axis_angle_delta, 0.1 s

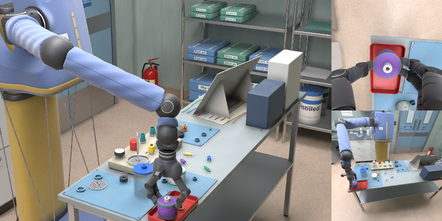R 955 -467 32, 0 0 -100, -100 0 0, 64, tips 0 -44 172, 15 43 174, -15 43 174. Base. Camera 1766 -1876 1052, -46 80 -38, 87 50 0

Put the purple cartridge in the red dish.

position: 0.0 0.0 -1.1; rotation: 0.29 -0.50 -0.82 0.1; gripper: 5.0; thumb: 0.0 1.1 -0.2; index: 0.0 -0.9 -0.1; middle: 0.0 -0.9 -0.1
base: 0.0 0.0 0.0
